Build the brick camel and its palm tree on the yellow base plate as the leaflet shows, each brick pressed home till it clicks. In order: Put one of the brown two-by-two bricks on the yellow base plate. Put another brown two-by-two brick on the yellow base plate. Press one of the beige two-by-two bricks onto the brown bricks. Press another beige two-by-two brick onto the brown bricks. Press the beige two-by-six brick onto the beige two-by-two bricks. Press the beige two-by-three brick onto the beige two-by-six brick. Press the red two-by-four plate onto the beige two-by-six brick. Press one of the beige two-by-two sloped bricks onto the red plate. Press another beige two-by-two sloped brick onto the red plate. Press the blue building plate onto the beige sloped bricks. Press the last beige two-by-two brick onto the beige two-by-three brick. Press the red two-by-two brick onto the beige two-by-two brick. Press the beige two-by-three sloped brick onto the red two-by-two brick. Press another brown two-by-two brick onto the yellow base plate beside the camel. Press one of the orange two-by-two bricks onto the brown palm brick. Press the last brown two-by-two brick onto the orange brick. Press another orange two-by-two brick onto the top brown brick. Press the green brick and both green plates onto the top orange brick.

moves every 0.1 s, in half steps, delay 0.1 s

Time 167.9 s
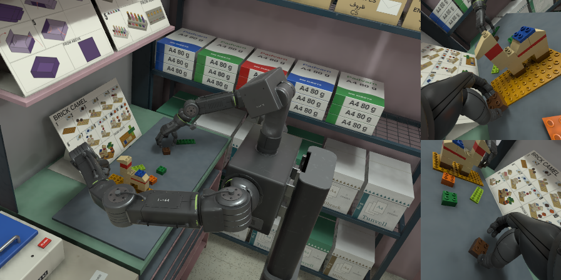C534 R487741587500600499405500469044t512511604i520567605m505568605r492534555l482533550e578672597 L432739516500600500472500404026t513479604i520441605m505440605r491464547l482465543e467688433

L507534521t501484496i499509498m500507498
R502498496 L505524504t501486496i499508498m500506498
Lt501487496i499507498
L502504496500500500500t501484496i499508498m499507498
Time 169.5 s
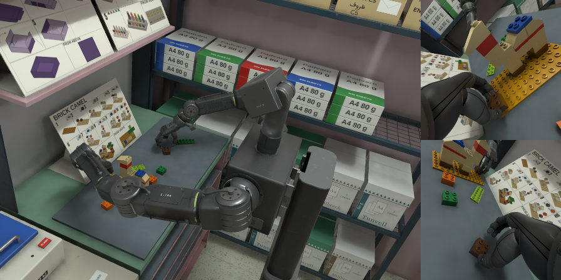C534 R486741587500600500405500469044t512511604i520567605m505568605r492534555l482533550e578672597 L433744520499600500462500407027t513480604i520441605m505440605r491464547l482465543e470690445

L502500496t502481494i499510497
L502502495t502479494m500509497
Lt502476492i499512497m500510497
L502502495t503472490i498514497m499512496
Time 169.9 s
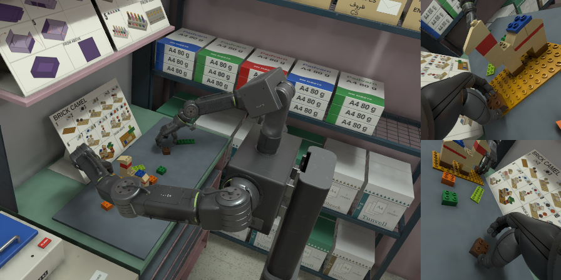C534 R486741587500600500405500469044t512511604i520567605m505568605r492534555l482533550e578672597 L433744520499600500462500407026t513480604i520441605m506441605r491464547l482465543e470690445

L502504496t503473490
L502506496t503474491
L502508496t502477492i499513496m500511496
L501510497t502480494i499512497m500510497
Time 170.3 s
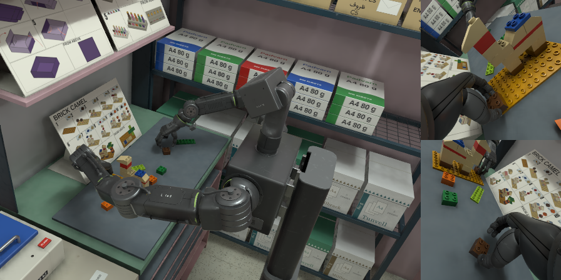C534 R486741587500600500405500469044t512511604i520567605m505568605r492534555l482533550e578672597 L433745520500600500462500407026t513479604i519441606m505440605r491464547l482465543e471691445

L502514496t501482495i499510497m500508497
L502520496t501484496i499509498m500507498
L502522495i500508498
Lt502481495i500509498m500508498
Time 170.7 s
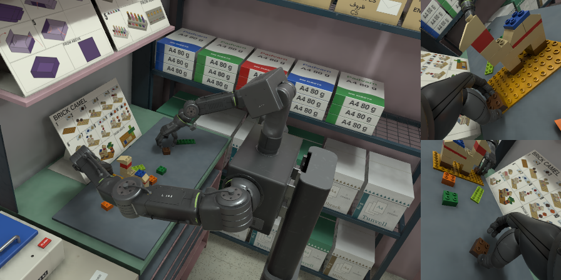C534 R487741587500600500405500469044t512511604i520567605m505568605r492534555l482533550e578672597 L433746520499600501463500407026t513480604i519441605m505441604r491464547l482465543e471691446

Lt503476492i499512497m500510497
Lt503472490i498514496m500512496
R498498497 Lt503471489i498515496m499513496
Lt503470488
Lt503473490i499514496m499512496
L501510497t501487497i499506499m500506499
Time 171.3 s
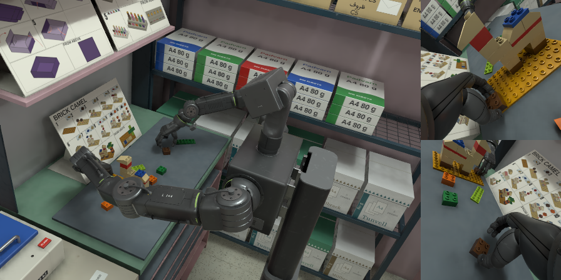C534 R486741586500600500405500469044t512511604i520567605m505568605r492534555l482533550e578672597 L433747520499600501462500407026t513479604i520441605m505441604r491464547l482465543e471692446

L501506497t500501500i499500500m501500500
L501504497t500501500i500499500m501499500
L501500497t500501500i500498500m500498500
L502494495t500501500i500497500m500498500
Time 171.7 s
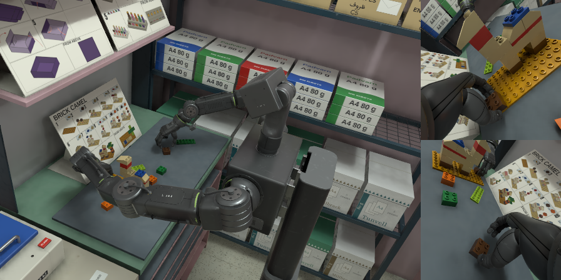C534 R486741587500600500405500469044t512511604i520567605m505568605r492534555l482533550e578673597 L433747520500600500462500407029t513482604i519440605m506439605r491464547l482465543e471692446

L502490496t500503500i500496500m500496500
L502480496t500508500i500493500m500494500r500501504l500500502
L504468495t500507500i500495500r500501503l500501503
L509460476500504500500t500504500r500502506l501502505e484480468
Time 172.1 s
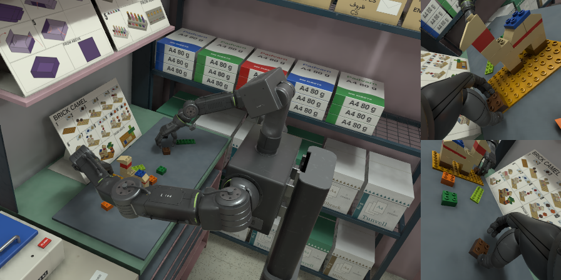C534 R486741587500600500405500469044t512511604i520567605m505568605r492534555l482533550e578672597 L432745520499600500462500407040t513487604i519434605m505434605r491465549l482465544e471691445

L518456451500512500500r500500503l500501503
L530462419500520500500i501500500r500500503l500500503
L538470393501526497500
L540484385501528497500r500501503
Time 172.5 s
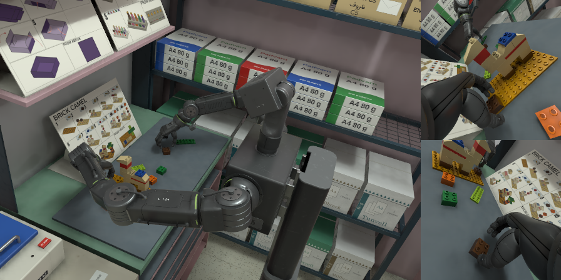C534 R486741587500600499405500469044t512511604i520567605m505568605r492534555l482533550e578672597 L435739512499600500456500410044t513489604i520432605m505432605r491465553l482467548e468688435

L539498390501528497500r500500501l501500501e497500403
L530512416499522498500r500500501e500494431
L519524445499514498500e500496463
L511522471
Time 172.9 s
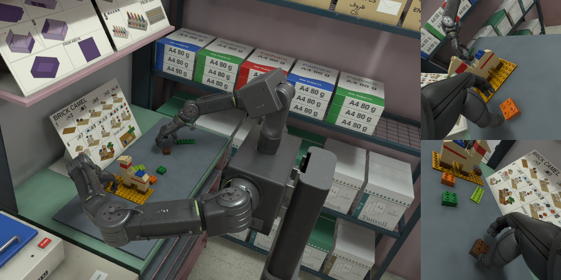C534 R486741586500600500405500469044t512511604i520567605m505568605r492534555l482533550e578673597 L441739495499600501443500418044t513489604i520432605m505432605r491466555l482467549e467688417

L506514487499504498500
L503506494499502498500
hold
hold
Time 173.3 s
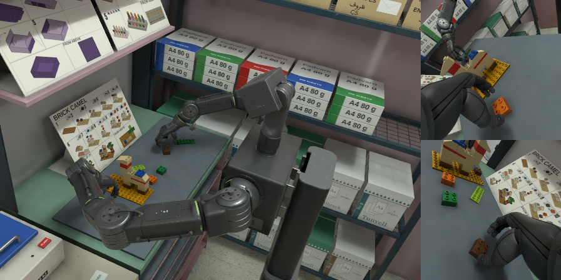C534 R486741587500600500405500469044t512511604i520567605m505568605r492534555l482533550e578673597 L442741493500600500442500419044t513489604i520432605m505432605r491466555l482467549e467688415

hold
Ll500501501
hold
hold
L502500499
hold
hold
L502498499
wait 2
L498514501
L497528502t500497500i500503500m500502500
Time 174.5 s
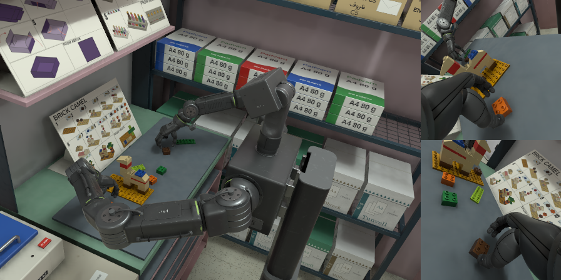C534 R486741587500600500405500469044t512511604i520567605m505568605r492534555l482533550e578673597 L442741493500600500441500419044t513489604i520432605m505432605r491466555l482468550e467688415

L497534502t500491500i500508500m500508500
L500530500t500496500i499502500m500501500
L501522497t501482496i499508498m500508498r500500499l500499498
Lt500498500i500504500m500503500r500501500l500499500
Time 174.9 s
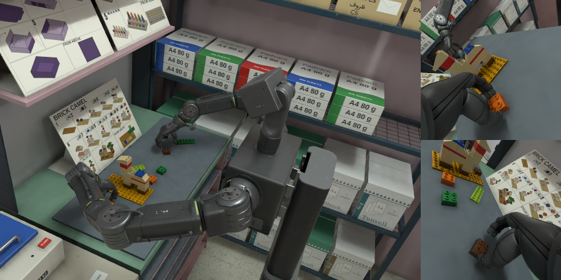C534 R486741587500600500405500469044t512511604i520567605m505568605r492534555l482533550e578673597 L441747494500600500442500419033t513483604i520437605m505436605r491466555l482468550e468691417

L501506497i500501501m500504501
Lt501488497i499506499m500505499l501500500
L501504497t503470488i498514496m499513495r500500498l501500498
L501500497t505459479i498520493m499519492
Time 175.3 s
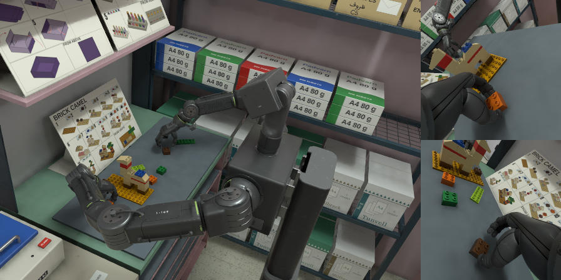C534 R486741587500600500405500469044t512511604i520567605m505568605r492534555l482533550e578673597 L441748494500600500441500419026t513479604i519440605m505440605r491467555l482467549e468692417

L500488500t505461480r500500497l501500498
L499474507500498500500t506461479i498522492m499520491l500500498
L492458530500492500500t505462480i498521493m499520492r500500498
L485450555500484500500t505466484i498518494m500517493r500500498l500500498
